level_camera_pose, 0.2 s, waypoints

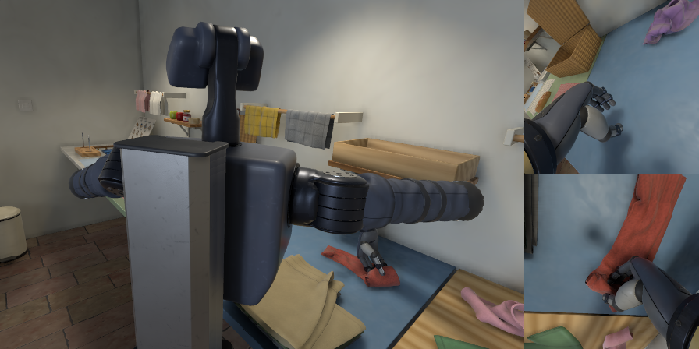R 392 523 780, 35 53 -77, -7 84 54, 15, tips 15 30 125, 21 60 126, 4 60 125, -13 56 122, -29 57 111. L -195 459 1054, 0 100 4, -16 4 -99, 38, tips 15 -20 124, 21 -73 125, 4 -73 125, -13 -74 121, -28 -76 109. Base. Camera 556, 1 27 96, 100 -5 0
R598631445535553423493584554015t500500500i500500500m500500500r500500500l500500500 L451615513500600504484504401038t500500500i500500500m500500500r500500500l500500500 B500500500

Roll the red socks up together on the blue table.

R598630447535556425493582557061t500475499i500524500m500527500r500533499l500527500 L451615513500600504484504401039i500499500
